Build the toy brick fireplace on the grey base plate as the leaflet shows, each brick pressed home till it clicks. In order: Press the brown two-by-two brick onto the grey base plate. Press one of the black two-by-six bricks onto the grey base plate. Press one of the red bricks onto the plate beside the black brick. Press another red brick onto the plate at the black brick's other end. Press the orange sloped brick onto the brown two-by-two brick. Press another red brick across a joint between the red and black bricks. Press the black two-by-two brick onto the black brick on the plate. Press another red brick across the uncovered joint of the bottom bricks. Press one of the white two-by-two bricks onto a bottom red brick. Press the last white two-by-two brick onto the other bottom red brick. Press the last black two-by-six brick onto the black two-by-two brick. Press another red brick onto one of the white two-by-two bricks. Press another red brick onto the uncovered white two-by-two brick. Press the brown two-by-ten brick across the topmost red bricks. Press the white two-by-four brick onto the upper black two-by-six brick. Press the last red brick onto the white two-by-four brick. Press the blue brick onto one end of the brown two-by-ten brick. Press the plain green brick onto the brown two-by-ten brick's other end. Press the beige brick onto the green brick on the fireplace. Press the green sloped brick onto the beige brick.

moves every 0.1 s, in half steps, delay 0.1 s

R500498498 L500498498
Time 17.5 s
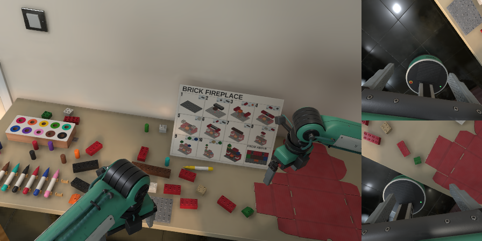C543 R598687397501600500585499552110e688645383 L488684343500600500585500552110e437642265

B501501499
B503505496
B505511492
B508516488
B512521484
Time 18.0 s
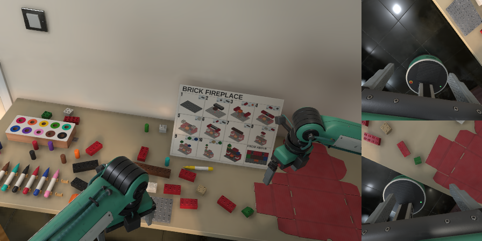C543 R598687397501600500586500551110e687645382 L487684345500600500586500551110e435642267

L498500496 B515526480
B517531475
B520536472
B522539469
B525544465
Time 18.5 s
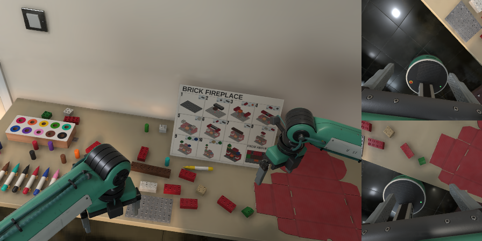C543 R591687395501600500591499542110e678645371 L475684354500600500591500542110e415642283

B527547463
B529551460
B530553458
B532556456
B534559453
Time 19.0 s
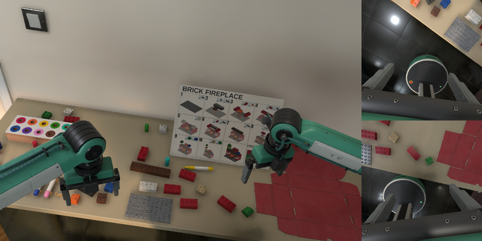C543 R580687394501600500596499527110e663645356 L460684371500600500596500527110e389642310

B535561452
B536562451
B537563450
B537563450
B538565449
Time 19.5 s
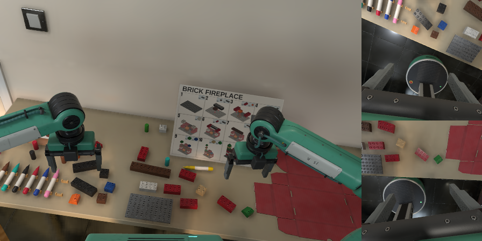C543 R569687394501600499599499511110e647645345 L446684392500600500599500511110e369642339

B538565449
R498498498 B537563450
B536561451
B536561451
B534559453
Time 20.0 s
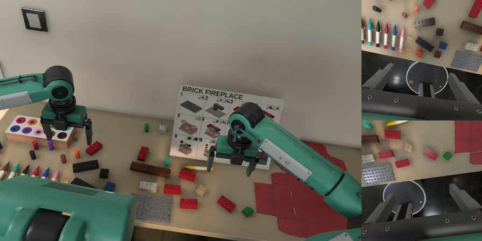C543 R555687397501600499600499490110e618645332 L434684421500600500600500490110e347642389

B533557455
B531553458
B530552459
B527548462
B525544465
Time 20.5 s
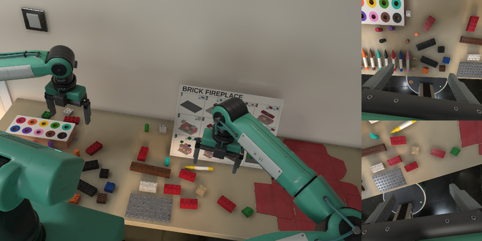C543 R545687402501600499597499475110e597645327 L429684444500600500597500475110e338642427

B523540468
B520536472
B517531476
B514526479
B512522483
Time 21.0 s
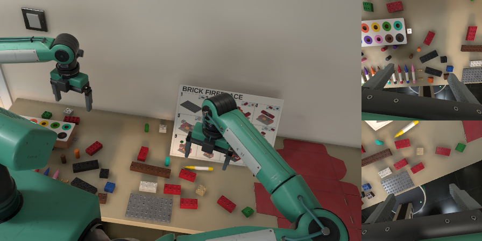C543 R539687405501600499594499465110e584645325 L428684459500600500594500465110e336642451

B509517487
B506511491
B503506495
hold
hold
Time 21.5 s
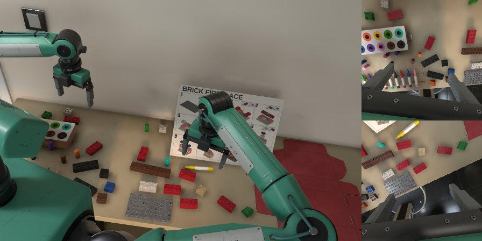C543 R537687407500600499593499462110e580645325 L428684463500600500593500462110e335642458

hold
hold
hold
hold
hold
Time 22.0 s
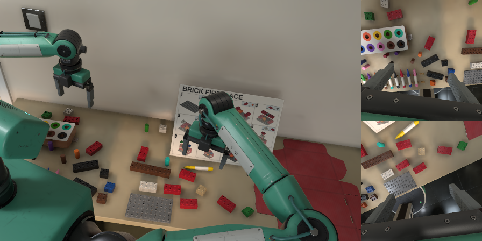C543 R538687406500600499593499462110e580645325 L429684463500600500593500462110e335642458

R488510497500508500460
R474524498500516500460
R452534500500526500460
R430538500500534500460
R416544500500536500470
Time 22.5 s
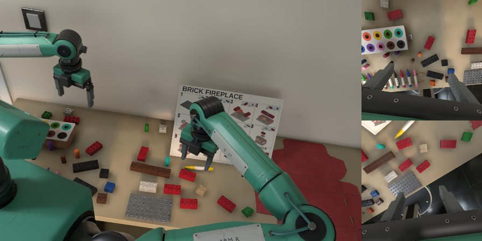C543 R530693407500600499586499449060e579645328 L429684463500600500593500462110e335642458

R410550500500536500500e488490561
R405554499500536502500e484490568
R407554499500536502500e481492572
R407556499502538502500e475494579
R408558501502538502500
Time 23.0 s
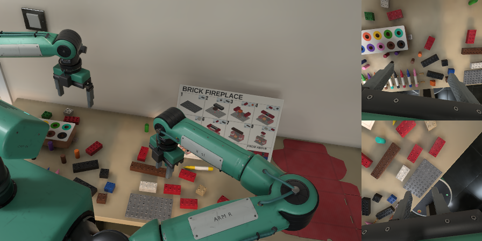C543 R504709407500600499561499421040e574642349 L429684463500600500593500462110e335642458

R408556501500536502500
R407558499500536500500
R407556499500538500500e447510599
R407554499500538502500e443514596
R407552499500536502500e436520594
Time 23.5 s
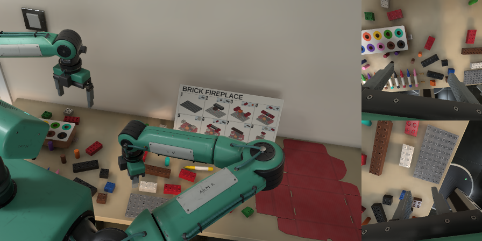C543 R479725408500600500530499405040e562644376 L428684463500600500593500462110e335642458

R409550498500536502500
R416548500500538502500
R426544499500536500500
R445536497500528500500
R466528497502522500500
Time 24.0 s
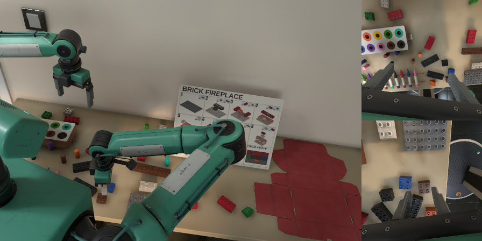C543 R459737409501600499499499400040e544652396 L428684463500600500593500462110e335642458

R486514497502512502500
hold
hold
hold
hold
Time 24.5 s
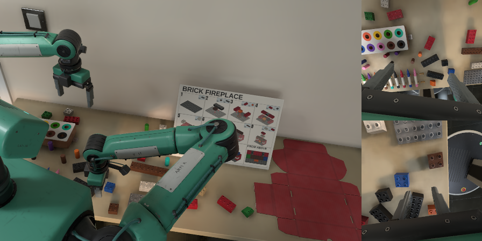C543 R457739409500600500494500400040e543654398 L428684463500600500593500462110e335642458

hold
R502498498
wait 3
R509498489500500500510
R522498478
R544498458e539492464
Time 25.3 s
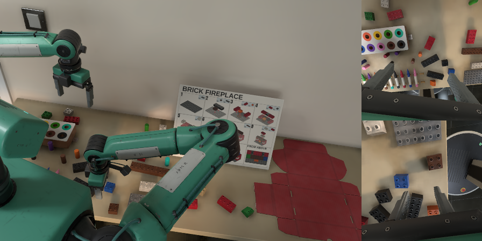C543 R459739407500600500494500400050e545654396 L428684463500600500593500462110e335642458

R557500446e554490451
R548500453
R529498469500498498500
R513498485
R504500496
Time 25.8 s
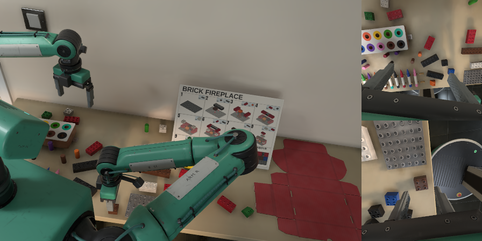C543 R469739397500600500495500400050e554652387 L429684463500600500593500462110e335642458

hold
hold
R502518500
R502538500
R502544500
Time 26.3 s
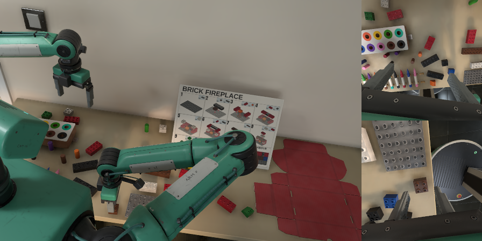C543 R469742397501600500495500400050e554653387 L428684463500600500593500462110e335642458

R502542500
R500532498
R500520498
R500510498
hold
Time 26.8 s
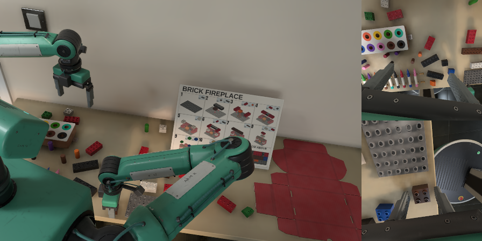C543 R469751397500600500495500400050e554661389 L428684463500600500593500462110e335642458

hold
R500498498500500500460
R500498498500500500460
R500498500502500500460
R500498500502500500490
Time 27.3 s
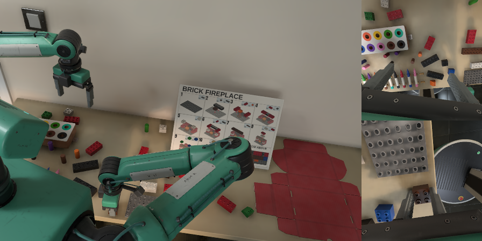C543 R469751397500600500495500400030e554661389 L428684463500600500593500462110e335642458

R500498498500500500490
R500500498500500500490
R500500498
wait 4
R500474498e498474498
R502448498e505458489
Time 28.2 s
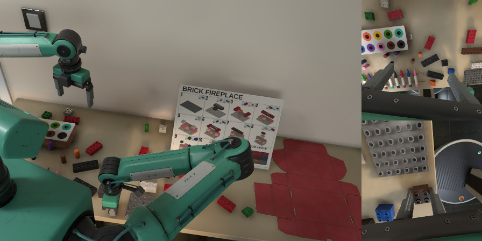C543 R469749397500600500495500400030e554659389 L428684463500600500593500462110e335642458

R514436499e521456472
R534440497500502500500e536460452
R566456498500504500500e557468424
R594478499498504500500e573484399
R606496498498506500500e574500387
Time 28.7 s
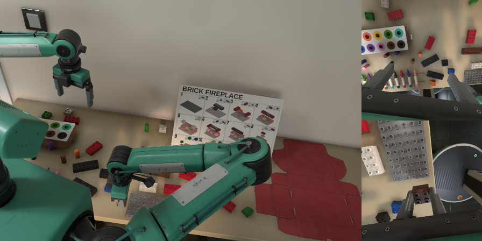C543 R482736397500600500493500400030e565650372 L428684463500600500593500462110e335642458

R604510498500506500500e560510392
R576522499
R548530500500502498500
R520532500
R504528500
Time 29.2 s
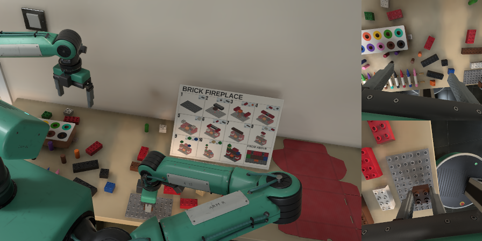C543 R500743397500600500490500401030e575654355 L429684463500600500593500462110e335642458

R498516498
hold
hold
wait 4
R498500498
hold
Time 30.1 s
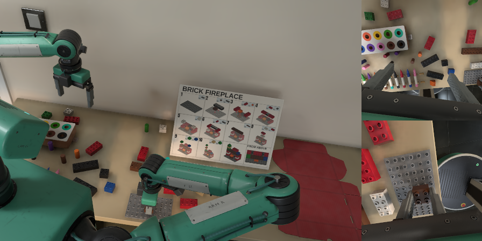C543 R500745397500600500490500401030e575655355 L429684463500600500593500462110e335642458

hold
hold
R498508498
R498518500
R500518500
R500514500
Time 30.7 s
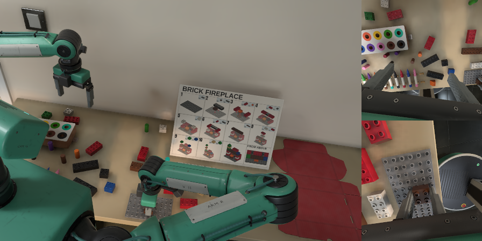C543 R500748397500600499490499401030e575657357 L428684463500600500593500462110e335642458

hold
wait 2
R500506498
R500512496
R500518496
R500516496498500500500
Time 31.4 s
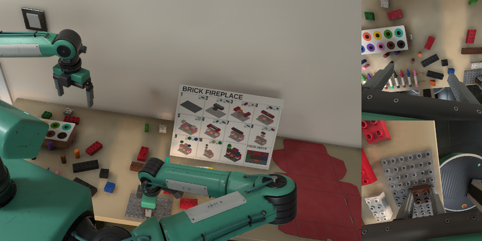C543 R500749397500600500490500401030e575658357 L428684463500600500593500462110e335642458

R500516496
hold
hold
R500508496
R500500498500500500500
hold
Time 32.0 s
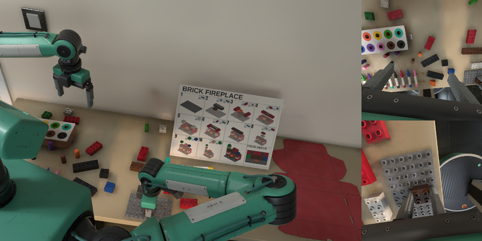C543 R500750397500600500490500401030e575658357 L428684463500600500593500462110e335643458

R498498498500500500510
R498498498500500500509e497492506
hold
hold
R500496498
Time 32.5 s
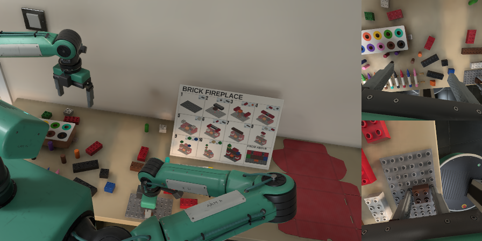C543 R500749397500600500490500401039e574657357 L428684463500600500593500462110e335642458

R500480498
R498464498
R488454501500502500500
R474452506500504500500
R451460515500508500500
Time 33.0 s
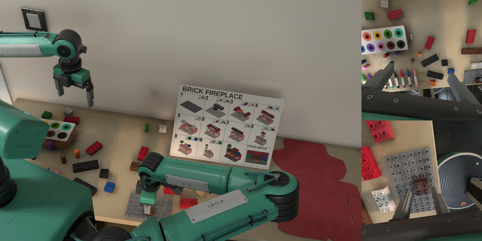C543 R497741398500600500488500401039e574653358 L429684463500600500593500462110e335642458

R430472521500512500505e459480576
R416482526500514500500e444482594
R408488529500516500500
R406494527500516500500
R406498527500516500500
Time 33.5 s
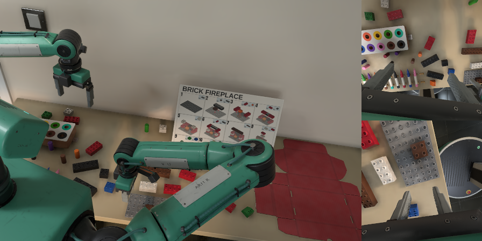C543 R476736406501600500475500403044e559650381 L428684463500600500593500462110e335642458

R408502527500516502500
R408504527500516502500e422508573
R408504527500516502500e418506568
R408504527500516500500
R414504526500514500500
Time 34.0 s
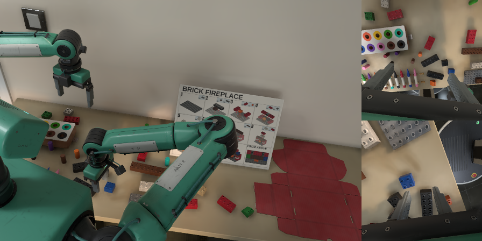C543 R451737414501600499461500408044e537652402 L428684463500600500593500462110e335642458

R426504523502512502500
R447504515502510502500
R469504507
R486500503
hold
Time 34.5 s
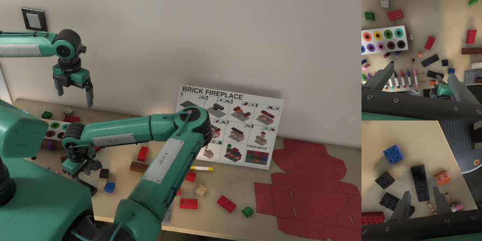C543 R438739418500600500454500411044e525654409 L428684463500600500593500462110e335642458

R502498498500502500500
hold
hold
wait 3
R504500498
hold
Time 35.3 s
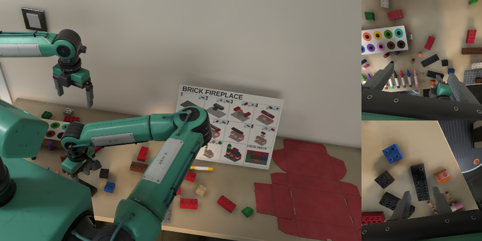C543 R439739418501600500454500411044e525654409 L428684463500600500593500462110e335642458

hold
hold
R504518498
R504540498500500498500
R504548498
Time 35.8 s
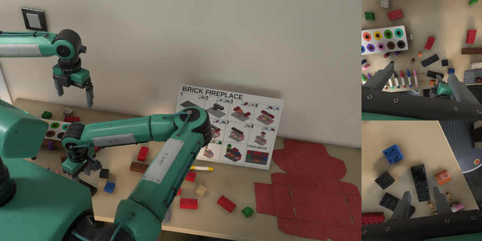C543 R439742418501600500454500411044e525657409 L428684463500600500593500462110e335642458

R502546498
R502536498
R502522498e494508503
Re498500500
hold
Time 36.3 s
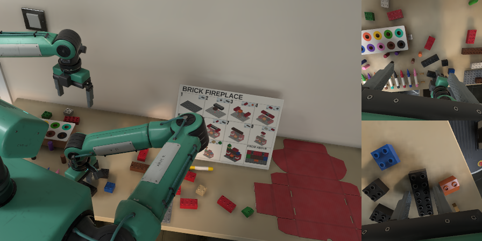C543 R440751418501600500454500411044e524661410 L428684463500600500593500462110e335643458

hold
R502498498502500500460
R502500498502500500460
R500500498500500500465
hold
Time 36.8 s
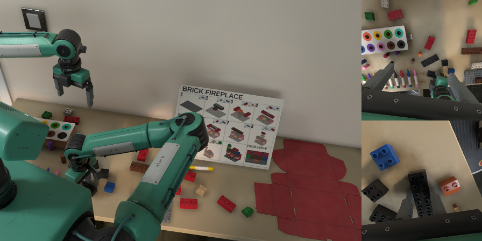C543 R440751418502600500454501411030e524661410 L428684463500600500593500462110e336643458

hold
hold
R502474496 L502510498500500500472
R504450496 L500524498
R512436497500498500500 L496536504500498500500
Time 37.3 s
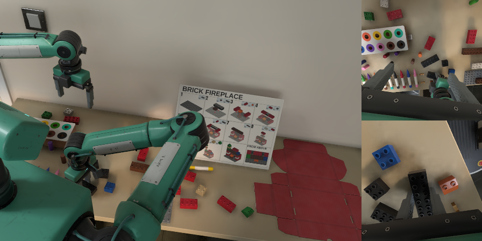C543 R440746418501600500454501411030e525658409 L428687463500600500593500462089e335645458

R524436496500494500500 L491540515500494500500
R547446492500492500500 L481546534500490500500
R569462490500488500500 L472552549500486500500
R583476488500486500500 L466554561502482500500
R591484488500484500500e579486440 L462556566502480500500e475526494
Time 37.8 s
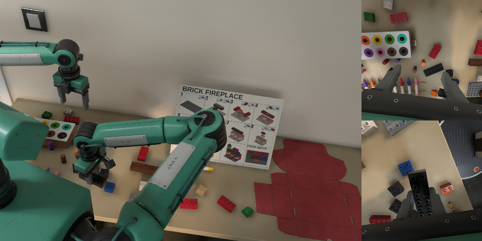C543 R454734416501600500462501408030e539651400 L422700474500600500596500472082e330652458

R593492485500484500500e578490434 L460558568500480500500
R593498485500484500500e576496431 L460558568500480500500
R593504485500484498500 L462558568502480500500
R593506487500484498500 L462558568502480502500
R593508487500484500500 L464558564500480502500
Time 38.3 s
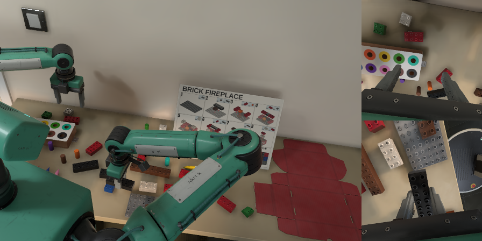C543 R478734413501600500476500403030e559650380 L412717494500600500600500491082e325660457

R593512485500484500500 L467558557500482500500
R587516486500486498500e549510427 L476556540502488500500
R577518489500488498500e536510438 L486552523502494500500
R555524491500492500500e526514455 L493546509
R535526493500494500500 L498544500
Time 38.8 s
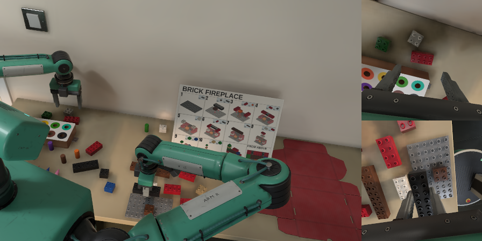C543 R498738409501600500488500401030e570652364 L407731504500600500600500501082e325665457

R516516497 L500538498
L500528498
L500514498
L500504498500498500500
hold
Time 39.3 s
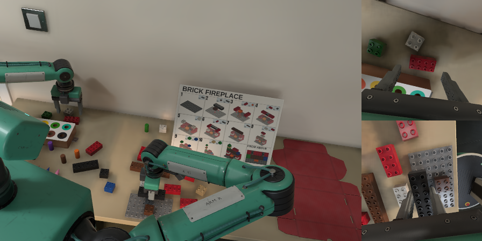C543 R501741409501600500490500401030e573654360 L407739504500600500600500501082e326669458

R500500498
hold
hold
R498498498 L500496496
L500494496
R498498498
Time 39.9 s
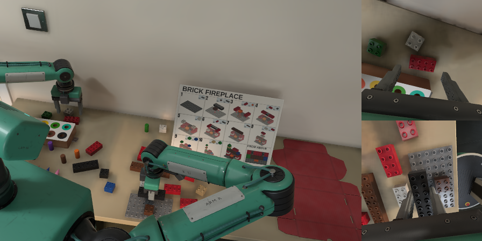C543 R501741409501600500490500401030e572654360 L407738504500600500600500501082e325669457

hold
hold
R502516500 L502518500
R502530500 L502540500502502500500e508512503
R502532498 L502550500e508516503
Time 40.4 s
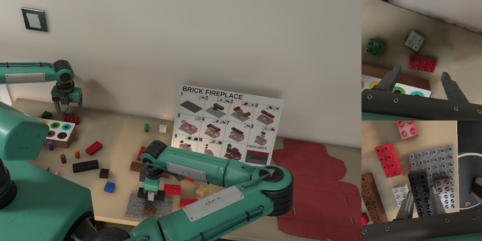C543 R501745409501600499490499401030e572656361 L407742504500600500600500501082e326670458

R500522498 L500544500e513520505
R500516498 L500534498e506516501
R500512498 L500520498
hold
R500502498
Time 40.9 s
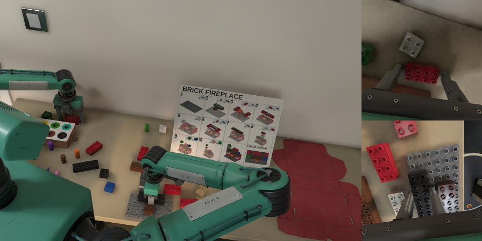C543 R501749409501600500490500401030e572659362 L407751504500600500600500500082e327673458

L500498500500500500460
L500498500500500500460
L500498498500500500460
L500498498500500500490
L500498498500500500490
L500498498500500500490
hold
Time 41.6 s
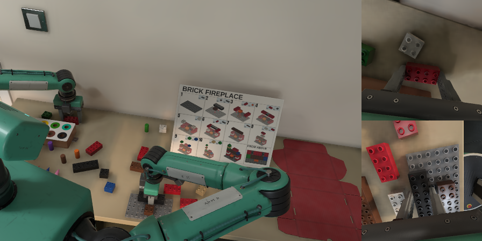C543 R501749409501600500490500401030e572659362 L407751504500600500600500500063e327673458

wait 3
R500510496
R502518496
R501526494
R503530494
R503532494
R503526494496502498500
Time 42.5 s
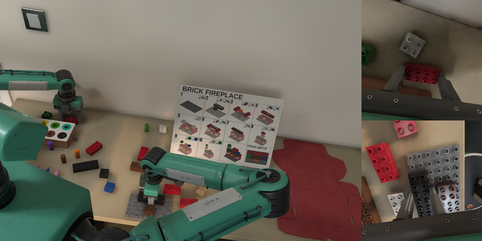C543 R501750409501600501490501401031e572659362 L407751504500600500600500501063e328673458

hold
hold
R502512496500500500500
R500504498
R500500498
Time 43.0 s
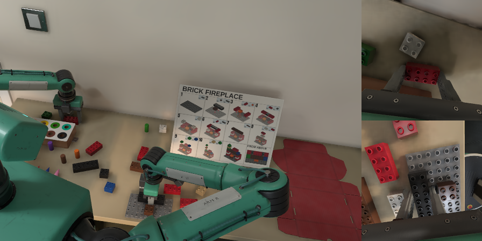C543 R501750409501600500490500401030e572659362 L407751504500600500600500501063e328673458

R500500498500500500510 L500494498
R500500498500500500509 L500476498
R500498498 L502454496
R500480498 L507440487500506500500
R500462500 L516436478500516500500
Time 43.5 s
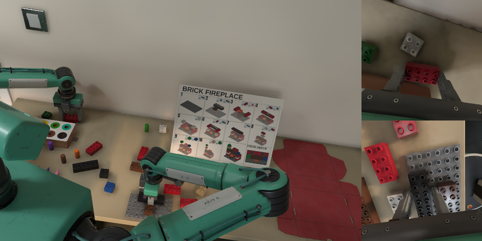C543 R501749409501600500490500401039e572659362 L407744504500600500600500500063e326670458

R501452508e496470498 L532446459500526500500
R502448522e494478503 L549460441500534500500e519480508
R504452546e489474515 L560474428500538500500e529484509
R508458568 L563482422500538500500e533488513
R510462583 L565488418500538500500
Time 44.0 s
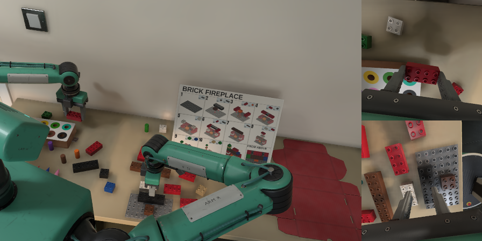C543 R502737417501600500490500401039e570651364 L419733490500600501596500472063e331665460

R510466589 L565492420498536500500
R510470591 L567494419498536500500
R510472591 L567498417500538498500
R509474592e464494550 L565500418500538498500e560500517
R508476590e462494550 L565502420500536500500e566498516
